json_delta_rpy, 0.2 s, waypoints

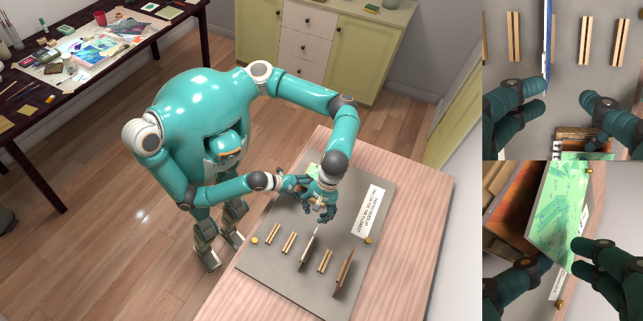R 390 201 86, 42 79 -45, 7 46 89, 14, tips 0 -16 145, 12 15 147, -12 15 147. L 510 69 200, 2 -9 -100, -94 -35 1, 28, tips 0 23 145, 12 -22 147, -12 -23 147. Base. Camera 772 -441 1100, -50 40 -77, 62 78 0

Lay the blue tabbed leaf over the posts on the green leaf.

{"right": {"position": {"x": -11.7, "y": -29.5, "z": 10.6}, "rotation": {"roll": 5.5, "pitch": -2.6, "yaw": -0.2}, "thumb": {"thumb_x": 0.0, "thumb_y": -0.1, "thumb_z": 0.0}, "index": {"index_x": 0.0, "index_y": 0.2, "index_z": 0.0}, "middle": {"middle_x": 0.0, "middle_y": -0.6, "middle_z": 0.0}}, "left": {"position": {"x": 41.3, "y": -54.7, "z": -20.6}, "rotation": {"roll": 5.1, "pitch": 1.4, "yaw": 0.1}, "grip": 0.22, "thumb": {"thumb_x": 0.0, "thumb_y": 0.3, "thumb_z": 0.1}, "index": {"index_x": 0.0, "index_y": 1.1, "index_z": -0.9}, "middle": {"middle_x": 0.0, "middle_y": 0.1, "middle_z": 0.1}}, "base": {"forward": -0.2, "left": 0.4, "turn_left": 0.0}}
